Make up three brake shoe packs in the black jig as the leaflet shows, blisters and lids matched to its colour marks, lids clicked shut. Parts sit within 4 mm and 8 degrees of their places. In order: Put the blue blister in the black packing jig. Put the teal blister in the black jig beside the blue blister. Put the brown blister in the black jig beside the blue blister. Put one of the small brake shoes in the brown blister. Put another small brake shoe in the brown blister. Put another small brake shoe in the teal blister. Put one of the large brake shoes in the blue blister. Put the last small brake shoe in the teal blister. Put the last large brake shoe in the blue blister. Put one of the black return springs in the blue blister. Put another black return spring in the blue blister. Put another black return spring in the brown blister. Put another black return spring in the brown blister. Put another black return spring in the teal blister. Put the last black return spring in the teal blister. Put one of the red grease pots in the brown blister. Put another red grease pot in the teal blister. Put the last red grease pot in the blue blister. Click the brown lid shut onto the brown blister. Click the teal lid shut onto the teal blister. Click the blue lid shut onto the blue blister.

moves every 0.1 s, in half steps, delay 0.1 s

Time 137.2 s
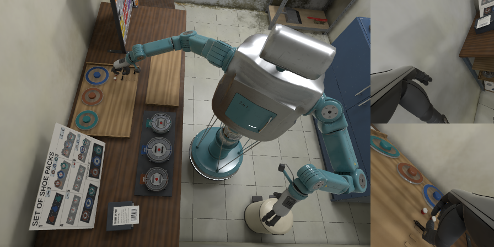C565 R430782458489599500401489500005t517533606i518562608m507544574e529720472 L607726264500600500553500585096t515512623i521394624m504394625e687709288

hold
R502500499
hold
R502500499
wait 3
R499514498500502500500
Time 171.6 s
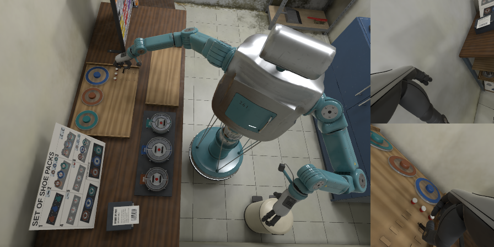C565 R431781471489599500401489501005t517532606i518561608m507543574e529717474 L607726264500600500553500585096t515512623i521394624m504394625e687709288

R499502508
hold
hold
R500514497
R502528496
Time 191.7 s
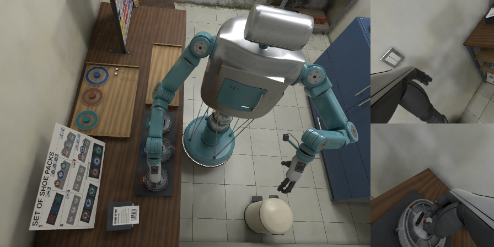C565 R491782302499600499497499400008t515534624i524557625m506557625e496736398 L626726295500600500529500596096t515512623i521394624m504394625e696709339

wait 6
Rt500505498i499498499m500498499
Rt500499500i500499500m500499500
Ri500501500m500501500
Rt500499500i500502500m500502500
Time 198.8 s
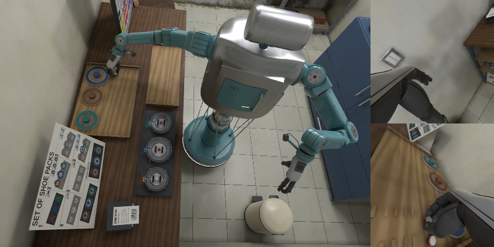C565 R420787465499600499431498427008t516536624i524561625m506558625e503722479 L626726295500600500529500596096t515512623i521394624m504394625e696709339

Rm500495498
Ri499495499
Rt500508498
R500496500
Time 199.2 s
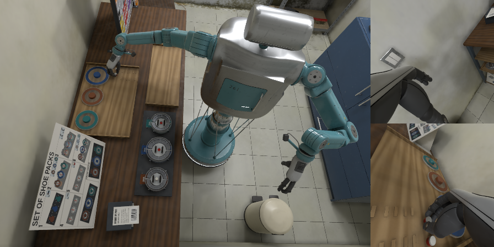C565 R420787465499600499431498427008t515536624i524560625m506557625e503722479 L626726295500600500529500596096t515512623i521394624m504394625e696709339

R500482500
R502466496t501509497
R509446475500496500500
R519436449500490500500
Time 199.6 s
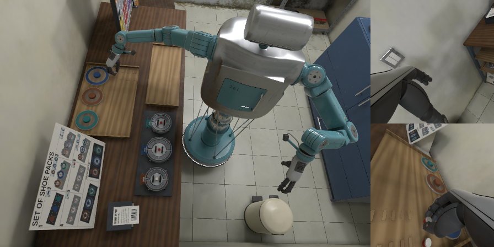C565 R420782464499600499432498427008t515536624i524560625m506557625e504720481 L626726295500600500529500596096t515512623i521394624m504394625e696709339

R528450419499486498500
R536474397499482498500e510492510
R542488385500478500500
R547490386500476500500
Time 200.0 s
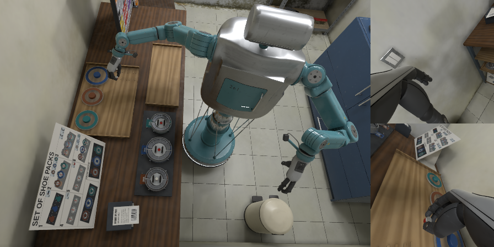C565 R427773445499600499441499420008t515536624i524560625m506557625e508717485 L626726295500600500529500596096t515512623i521394624m504394625e696709339

R553490389497476500500
R558492393497478500500
R567496398499478498500
R573498402499476498500
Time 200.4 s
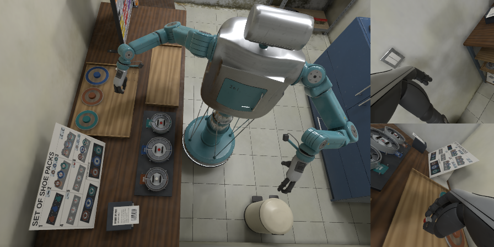C565 R439771422499600499455498411008t515536624i524560625m506557625e508718484 L626726295500600500529500596096t515512623i521394624m504394625e696709339

R579500407499476498500
R586502412499476498500
R592506420500476500500
R596510424500478500500
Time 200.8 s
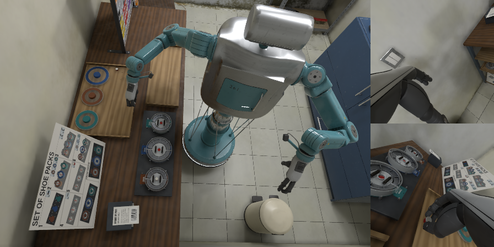C565 R460772400499600499474499404008t515536624i524560625m506557625e507721482 L626726295500600500529500596096t515512623i521394624m504394625e696709339

R599516432499478498500
R602518439499478498500
R601520443499478498500
R594518448499480498500
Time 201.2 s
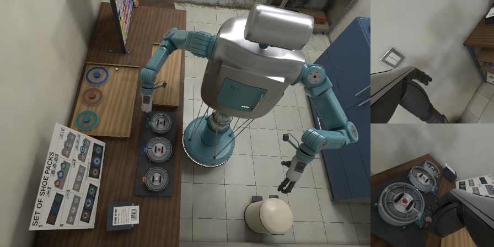C565 R479775388500600499488499401008t515536624i524560625m506557625e508725479 L626726295500600500529500596096t515512623i521394624m504394625e696709339

R571514461499486498500
R545508477499492498500
R521504488500496500500
R508502497500498500500
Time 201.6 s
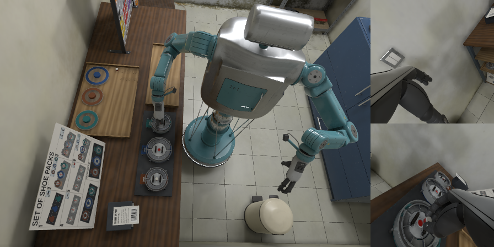C565 R493778381500600498497498400008t515536624i524560625m506557625e510730475 L626726295500600500529500596096t515512623i521394624m504394625e696709339

hold
R498500501
R498502501
R500510503
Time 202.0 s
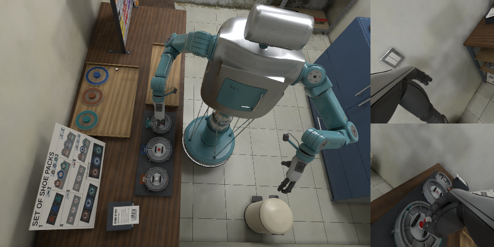C565 R493778381500600498497498400008t515536624i524560625m506557625e510730475 L626726295500600500529500596096t515512623i521394624m504394625e696709339

R500518503
R501520502499502498500
R501518502
R500510500500500500500
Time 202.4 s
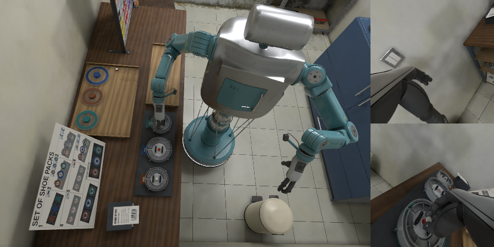C565 R493781381501600498496498400008t515536624i524560625m506557625e511731475 L626726295500600500529500596096t515512623i521394624m504394625e696709339

hold
R500502500
hold
Rt500506498m500497499
Rt500502500i500499500m500499500
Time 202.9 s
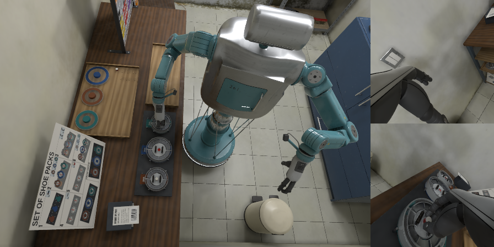C565 R493782381500600498497498400008t515536624i524560625m506557625e511731475 L626726295500600500529500596096t515512623i521394624m504394625e696709339

Rt500499500i500501500m500501500
Rt500499500i500502500m500502500
Rt500499500i500503500m500503500
Rt500498499i500503500m500503500
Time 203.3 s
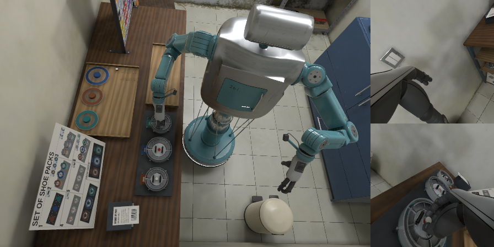C565 R493782381500600498497498400012t515533624i524561625m506558624e511731475 L626726295500600500529500596096t515512623i521394624m504394625e696709339

Rt500497500i500504500m500504501
Rt500498500m500504501
R500498500i500503500m500504501
R500484500i500501500m500504501
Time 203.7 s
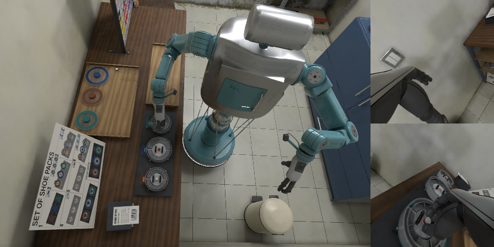C565 R493782381500600498497498400017t515531624i524565625m506561625e511731475 L626726295500600500529500596096t515512623i521394624m504394625e696709339

R495468507500502500500i500499500m500502500
R476464531500516500500t500499500
R455466559500534500500e541480539
R438474580500546500500e559480542
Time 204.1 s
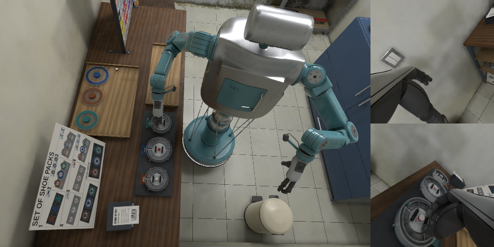C565 R490776386500600498488498401019t515531624i524565625m506564625e511729478 L626726295500600500529500596096t515512623i521394624m504394625e696709339

R430484591500550500500e565480537
R426490597501552502500
R425492598501554502500
R425492598501554502500
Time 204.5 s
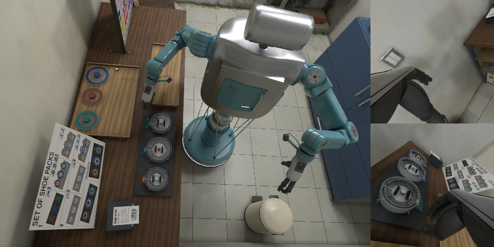C565 R472772408500600498448498414019t515530624i524564625m506564625e527723487 L626726295500600500529500596096t515512623i521394624m504394625e696709339

R426494597501552502500
R426498597501552502500
R425500595501554502500
R425502595500554500500
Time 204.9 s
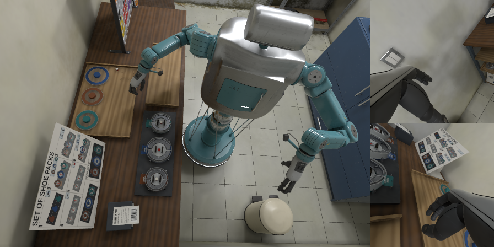C565 R458771426499600498422498437019t515530624i524564625m506564625e532723488 L626726295500600500529500596096t515512623i521394624m504394625e696709339

R425504595500552500500
R425510595503552500500
R425514595503552500500
R426520594501552502500
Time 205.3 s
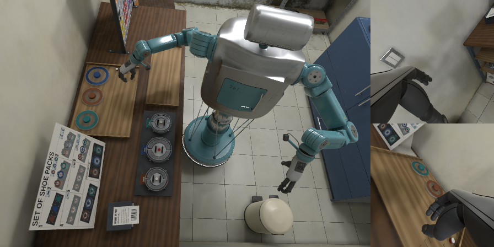C565 R442772447499600499404499472019t515530624i524564625m506564625e531725486 L626726295500600500529500596096t515512623i521394624m504394625e696709339

R428526593501552502500
R430528589503550500500
R435526582503546500500
R450520560501536502500
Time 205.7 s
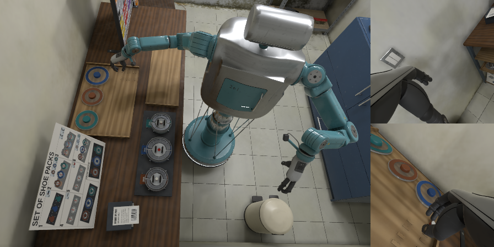C565 R427777466499600499400499509019t515530624i524564625m506564625e524729481 L626726295500600500529500596096t515512623i521394624m504394625e696709339

R467514536501522502500
R482506516503510500500
hold
R499500498501500502500
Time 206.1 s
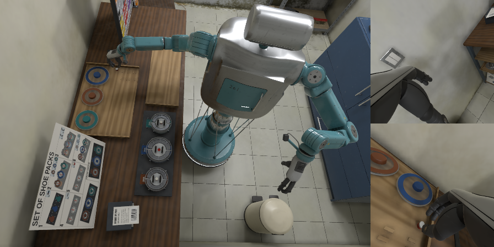C565 R420780474499600500403499523019t515530624i524564625m506564625e517731478 L626726295500600500529500596096t515512623i521394624m504394625e696709339

hold
R502504499
R502516499
R502528499
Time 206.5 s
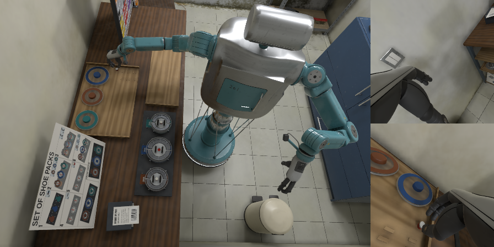C565 R421780473498600500403498523019t515530624i524564625m506564625e517731478 L626726295500600500529500596096t515512623i521394624m504394625e696709339

R500534500
R500532500
R499520498
hold
